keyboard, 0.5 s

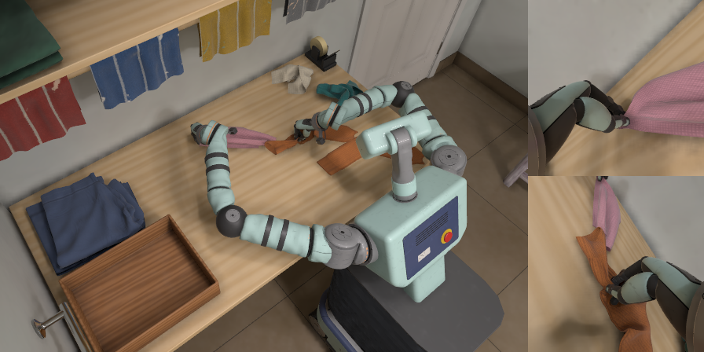R 152 1237 999, -2 100 1, -83 -2 55, 0, tips 19 44 101, 20 55 108, 4 31 99. L -206 1210 969, -10 99 14, 65 17 -74, 0, tips 16 -31 105, 18 -40 105, 4 -35 103. Base. Camera 2052, 1 83 56, 100 -2 0

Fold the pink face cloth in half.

L> a4 f2
